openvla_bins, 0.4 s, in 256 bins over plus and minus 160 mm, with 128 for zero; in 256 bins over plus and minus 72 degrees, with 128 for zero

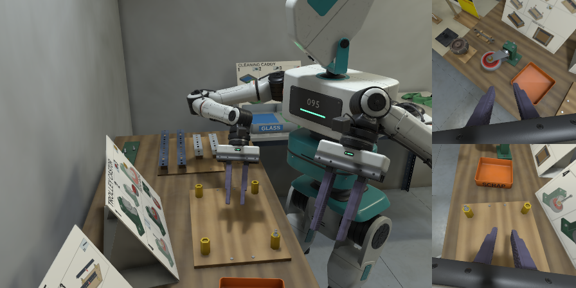R 58 170 1138, -7 97 -22, -99 -5 13, 32. L 220 167 743, -31 95 0, -77 -25 59, 43. Base. Camera 728, -2 -91 -41

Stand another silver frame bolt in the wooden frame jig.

70 108 179 129 149 137 64 128 128 128 128 128 128 85 128 128 128
